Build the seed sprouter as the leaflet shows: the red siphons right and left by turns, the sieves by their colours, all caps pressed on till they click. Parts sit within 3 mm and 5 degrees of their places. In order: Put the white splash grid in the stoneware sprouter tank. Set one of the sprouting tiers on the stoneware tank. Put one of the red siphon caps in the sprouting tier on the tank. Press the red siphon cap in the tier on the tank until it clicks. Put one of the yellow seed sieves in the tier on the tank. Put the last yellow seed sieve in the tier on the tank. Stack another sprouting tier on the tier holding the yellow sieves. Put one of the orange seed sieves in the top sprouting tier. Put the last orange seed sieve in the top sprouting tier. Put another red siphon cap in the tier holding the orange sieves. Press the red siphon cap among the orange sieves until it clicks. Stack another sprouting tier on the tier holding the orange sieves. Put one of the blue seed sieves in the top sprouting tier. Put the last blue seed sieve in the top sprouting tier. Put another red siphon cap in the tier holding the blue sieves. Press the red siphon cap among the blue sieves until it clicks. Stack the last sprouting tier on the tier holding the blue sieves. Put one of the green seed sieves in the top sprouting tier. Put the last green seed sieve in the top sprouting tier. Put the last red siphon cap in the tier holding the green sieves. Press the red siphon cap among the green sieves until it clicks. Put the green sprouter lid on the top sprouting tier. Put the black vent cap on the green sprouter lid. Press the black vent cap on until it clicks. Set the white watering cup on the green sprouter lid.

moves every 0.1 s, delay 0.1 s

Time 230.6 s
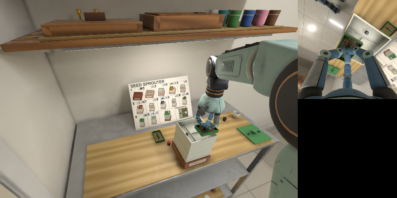C534 R561603352502600491472509595001t500489646i507504644m494504645e550518274 E484534

hold
hold
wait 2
R499506502500499499500
R498514504501498499500
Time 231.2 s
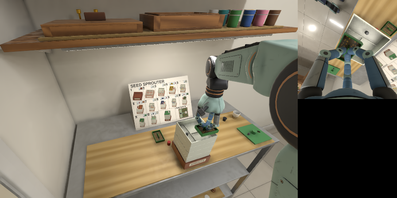C534 R561603352502600491472509595001t500489646i507504644m494504645e550518274 E484534

R498520504501499499500
R500523502
R500520500
R500514500
